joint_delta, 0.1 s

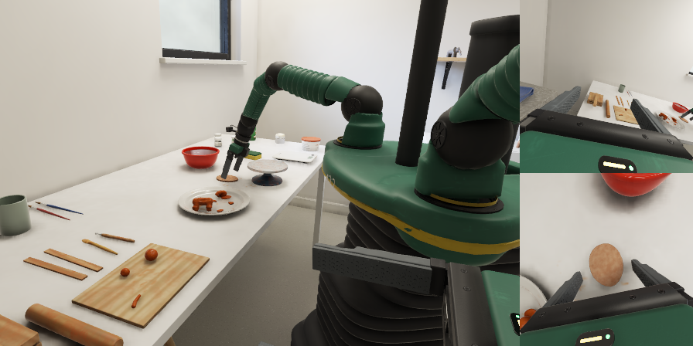R joints 51 72 -23 64 54 38 115, 383 -739 38, 29 -18 -94, -52 -85 0, 108. L joints 80 45 10 106 69 89 34, 405 458 324, 82 -56 -7, -56 -83 7, 110. Torso joints 658. Base. Camera 477 659 496, -15 -94 -31, -99 15 2

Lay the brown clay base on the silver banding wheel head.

R503538491434492525532495 L499499500501500499500500 B500500500
